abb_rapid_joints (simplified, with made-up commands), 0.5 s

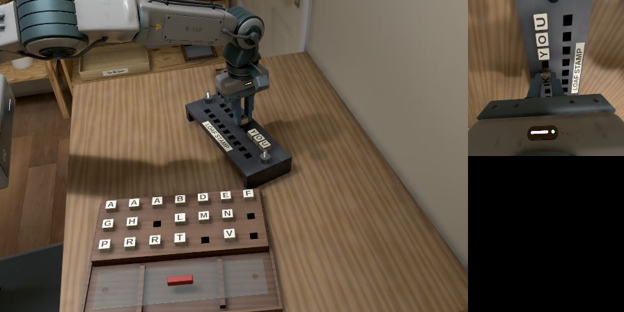R joints -145 -68 -127 65 -52 71 92, 703 -128 72, -1 0 -100, -98 -22 1, 19. Torso joints 557. Camera 449 -896 697, 21 70 -68, 95 -31 -2
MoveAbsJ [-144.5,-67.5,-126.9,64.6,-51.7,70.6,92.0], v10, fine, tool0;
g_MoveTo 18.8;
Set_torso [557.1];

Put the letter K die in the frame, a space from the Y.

MoveAbsJ [-144.6,-68.4,-127.3,64.9,-52.3,69.6,92.2], v30, fine, tool0;
g_MoveTo 9.0;
